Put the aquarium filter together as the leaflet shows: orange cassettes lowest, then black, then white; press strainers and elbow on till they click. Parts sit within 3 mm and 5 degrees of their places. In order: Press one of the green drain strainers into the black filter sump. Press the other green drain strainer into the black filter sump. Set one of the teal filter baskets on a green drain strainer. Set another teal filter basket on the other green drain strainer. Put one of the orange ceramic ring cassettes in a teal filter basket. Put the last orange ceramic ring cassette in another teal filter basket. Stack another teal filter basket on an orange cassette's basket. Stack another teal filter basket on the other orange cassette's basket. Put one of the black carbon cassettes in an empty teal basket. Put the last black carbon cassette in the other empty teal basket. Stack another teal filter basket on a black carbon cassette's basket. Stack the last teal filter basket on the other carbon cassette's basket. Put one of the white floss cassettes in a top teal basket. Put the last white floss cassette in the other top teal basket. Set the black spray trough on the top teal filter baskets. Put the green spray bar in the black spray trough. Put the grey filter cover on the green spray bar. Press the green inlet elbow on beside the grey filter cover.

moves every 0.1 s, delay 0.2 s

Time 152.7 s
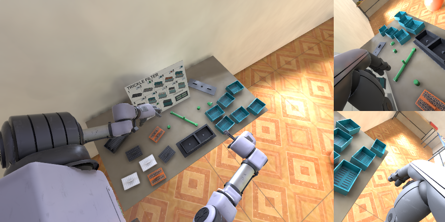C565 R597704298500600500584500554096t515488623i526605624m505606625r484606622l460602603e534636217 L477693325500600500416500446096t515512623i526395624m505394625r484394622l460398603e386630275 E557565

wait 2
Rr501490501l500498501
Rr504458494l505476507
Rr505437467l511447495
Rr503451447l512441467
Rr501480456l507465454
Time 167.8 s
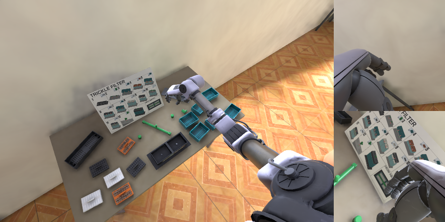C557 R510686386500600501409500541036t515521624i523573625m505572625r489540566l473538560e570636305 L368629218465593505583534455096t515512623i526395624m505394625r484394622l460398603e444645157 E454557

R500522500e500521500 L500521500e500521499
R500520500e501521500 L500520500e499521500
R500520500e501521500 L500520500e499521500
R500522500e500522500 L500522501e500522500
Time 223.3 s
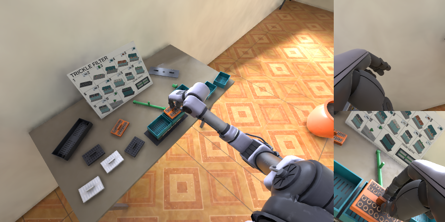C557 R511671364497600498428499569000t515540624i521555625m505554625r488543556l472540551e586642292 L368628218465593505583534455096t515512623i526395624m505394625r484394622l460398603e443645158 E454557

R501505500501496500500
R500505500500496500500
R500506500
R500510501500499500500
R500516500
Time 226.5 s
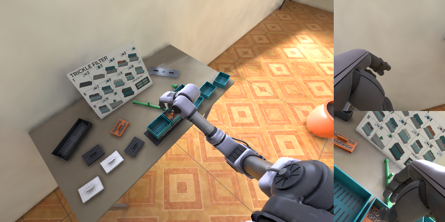C557 R497672361497600498421499561018t515530624i522564625m505563625r489540566l473538559e568648288 L368628218464593505583534455096t515512623i526395624m505394625r484394622l460398603e443646158 E454557

R444506488501493499500
R444507488501493500500
R443507488501494500500
R445508488501494499500
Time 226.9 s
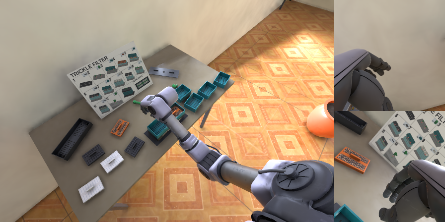C557 R476673356498600499416499554018t515530624i522564625m505563625r489540566l473537559e541648283 L368628218464593505583534455096t515512623i526395624m505394625r484394622l460398603e443646158 E454557

R446509488501494499500
R449510489500494500500
R456510490500495500500
R465511493501496500500
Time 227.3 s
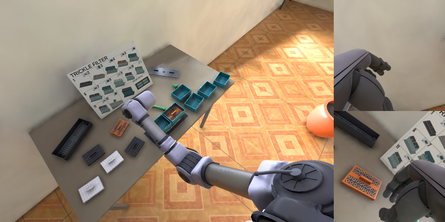C557 R450677351500600499411500545018t515530624i522564625m505563625r489540566l473537559e521642279 L368628218464593505583534455096t515512623i526395624m505394625r484394622l460398603e443646158 E454557

R474513494
R485512497500499501500
R493510499500499501500
R498506501
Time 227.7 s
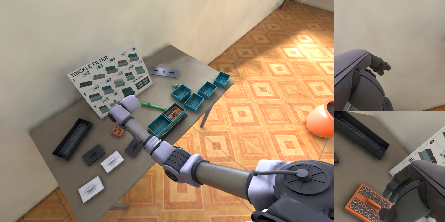C557 R434682347500600500408501540018t515530624i522564625m505563625r489540566l473537559e511635280 L368628218464593505583534455096t515512623i526395624m505394625r484394622l460398603e443646158 E454557

hold
hold
hold
R500509500t500501500i500499500
R500517500
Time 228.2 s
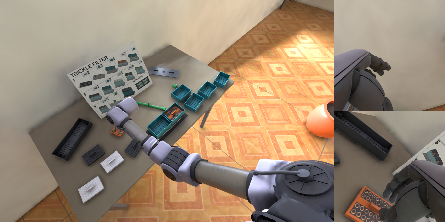C557 R432684347500600500408500539018t515530624i522564625m505563625r489540566l473537559e510633280 L368628218465593505583534455096t515512623i526395624m505394625r484394622l460398603e443646158 E454557

R500519499500500499500
R500517499
R500513500
R500509500
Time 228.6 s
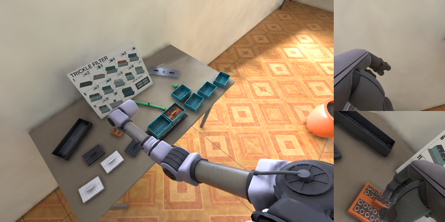C557 R432690347500600500408500539017t515531624i522563625m505563625r489540566l473537559e510633281 L368628218465593505583534455096t515512623i526395624m505394625r484394622l460398603e443645158 E454557

R500504500
hold
hold
Rt500502500i500497500m500496500
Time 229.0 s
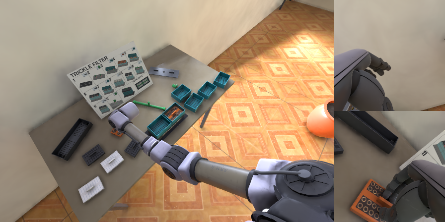C557 R432693347500600500408500539017t515531624i522562625m505563625r489540566l473537559e509633281 L368628218465593505583534455096t515512623i526395624m505394625r484394622l460398603e443646158 E454557

Rt500504500i500495500m500495500
Rm500495500
Rt500504500i499494500m500495500
Rt500503500i499495500m500495500
Rt500504500i499494500m500495500
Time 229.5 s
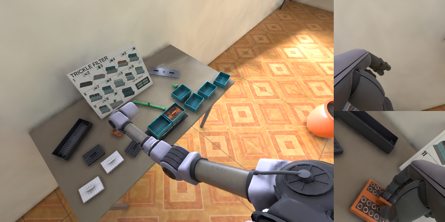C557 R432693347500600500408500539009t515534624i521559625m505559625r489540566l473537559e509633281 L368628218465593505583534455096t515512623i526395624m505394625r484394622l460398603e443646158 E454557

Rt500501500
Rt501513496i499493497m500494497r500500499l500500499
Rt503526489i499487494m500489493r500500497l500500497
Rt505535482i499483491m500485490
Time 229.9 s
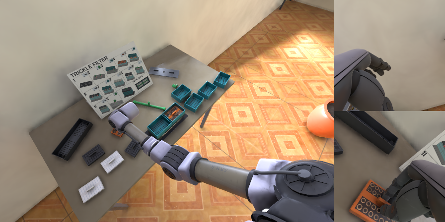C557 R432693347500600500408500539003t515536625i521554626m505554626r489540566l473537559e509633281 L368628218465593505583534455096t515512623i526395624m505394625r484394622l460398603e443646158 E454557

R501497500r500500497l500500498
R501490500t505534482i498481491m500484491r500500497l500500498
R500478500l500500498
R501466500500501500500r500500497l500500498
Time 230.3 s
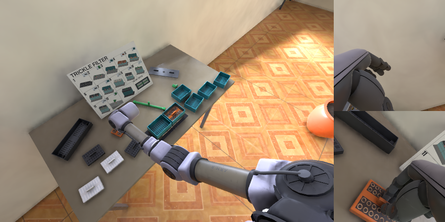C557 R432693347500600500408500539000t515538624i521553625m505553625r489540563l473537557e509633281 L368628218465593505583534455096t515512623i526395624m505394625r484394622l460398603e443646158 E454557

R509459500500503500500
R524459499501506500500t505533483r500501497l500501498
R539468497500507500500
R549477496500508500500
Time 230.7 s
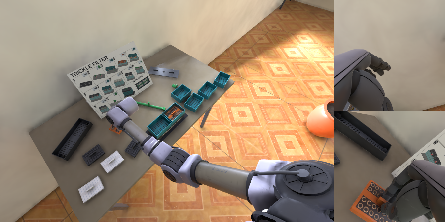C557 R434681347500600500409500540000t515539624i521554626m505553625r489540559l473537554e510635279 L368628218465593505583534455096t515512623i526395624m505394625r484394622l460398603e443645158 E454557

R555484497500508500500r500501499l500501499
R556489497500508500500
R556492496500508500500
R557494496500508500500r500501499l500501499
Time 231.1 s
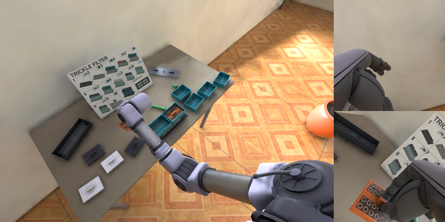C557 R452670345499600501414499550000t515539624i521554626m505553625r488541557l473539552e521644273 L368628218465593505583534455096t515512623i526395624m505394625r484394622l460398603e443645158 E454557

R555497496499507500500
R550499497499507500500
R541502498500506500500
R532506498500504500500
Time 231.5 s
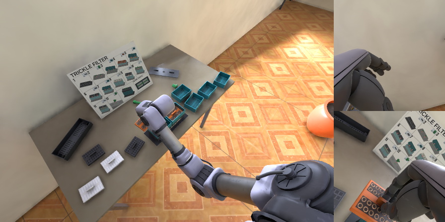C557 R475667343498600501420498560000t515539624i521554626m505553625r488543556l472540551e539652270 L368628218465593505583534455096t515512623i526395624m505394625r484394622l460398603e443645158 E454557

R522508498500502500500
R512509500500502500500
R505507500
R501504500
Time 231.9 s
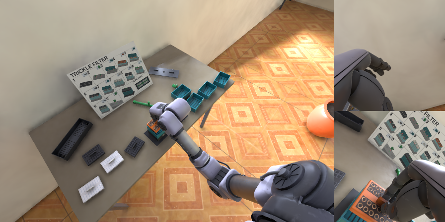C557 R489669343498600502424497565000t515539624i521554626m505553625r488543555l472540551e554655269 L368628218465593505583534455096t515512623i526395624m505394625r484394622l460398603e443645158 E454557

hold
hold
hold
R500502500499500500500
